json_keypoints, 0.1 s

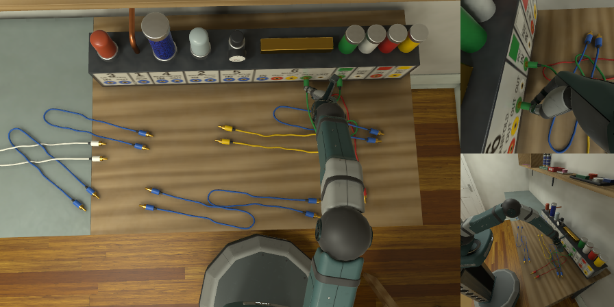R 759 65 55, 53 59 -61, 3 -73 -68, 0, tips 13 41 124, 16 54 126, 6 44 68. Base. Camera 366 235 1276, 13 2 -99, 19 -98 1
{"arm": {"points": [695.4, -5.5, 128.1, 759.1, 72.0, 61.5, 759.6, 57.4, 47.9], "thumb": [12.6, 40.8, 124.0], "index": [16.1, 54.4, 126.3], "middle": [6.1, 44.0, 68.0]}, "base": [0.0, 0.0, 0.000]}

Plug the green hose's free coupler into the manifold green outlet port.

{"arm": {"points": [686.1, -6.7, 127.8, 751.4, 73.3, 65.1, 752.2, 53.1, 46.3], "thumb": [14.6, 27.8, 124.0], "index": [15.1, 65.4, 125.3], "middle": [6.1, 44.0, 74.0]}, "base": [0.7, 0.0, 0.001]}
